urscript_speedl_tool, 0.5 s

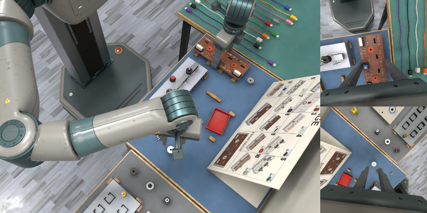R 42 808 233, 0 100 1, -99 0 14, 36. L 237 884 591, 0 100 1, 65 0 76, 83. Base. Camera 920, 0 92 40, 100 0 0

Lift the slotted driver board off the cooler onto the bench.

speedl(in_tool([0.000, 0.000, 0.000, 0.00, 0.00, 0.00]), a=5) # right
rq_move(183) # right
speedl(in_tool([0.001, -0.001, 0.029, 0.00, 0.00, 0.00]), a=5) # left
rq_move(109) # left
set_base([0.000, 0.000, 0.000])
